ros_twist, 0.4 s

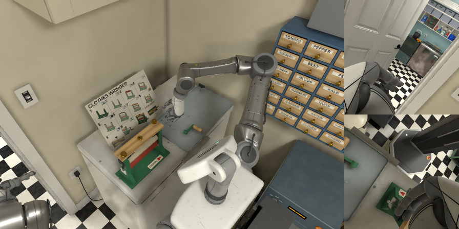R 511 -234 275, 73 19 -66, -69 19 -70, 33, tips 15 26 134, 26 75 135, 7 76 135, -11 44 71. L 605 421 376, 62 -65 -44, -69 -72 7, 104, tips 9 10 133, 25 -112 135, 6 -113 135, -11 -113 131. Base. Camera -74 335 1124, 47 -49 -73, -71 -70 1

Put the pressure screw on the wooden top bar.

right_twist: {linear: {x: -0.008, y: -0.035, z: 0.011}, angular: {x: -0.48, y: -0.35, z: 0.95}}
right_gripper: {position: 0.033}
right_thumb: {thumb_x: 0.000, thumb_y: 0.000, thumb_z: 0.000}
right_index: {index_x: 0.000, index_y: 0.000, index_z: 0.000}
right_middle: {middle_x: 0.000, middle_y: 0.000, middle_z: 0.000}
right_ring: {ring_x: 0.000, ring_y: 0.000, ring_z: 0.000}
left_twist: {linear: {x: 0.000, y: 0.000, z: 0.000}, angular: {x: 0.00, y: 0.00, z: 0.00}}
left_gripper: {position: 0.104}
left_thumb: {thumb_x: 0.000, thumb_y: 0.000, thumb_z: 0.000}
left_index: {index_x: 0.000, index_y: 0.000, index_z: 0.000}
left_middle: {middle_x: 0.000, middle_y: 0.000, middle_z: 0.000}
left_ring: {ring_x: 0.000, ring_y: 0.000, ring_z: 0.000}
cmd_vel: {linear: {x: 0.000, y: 0.000}, angular: {z: 0.000}}
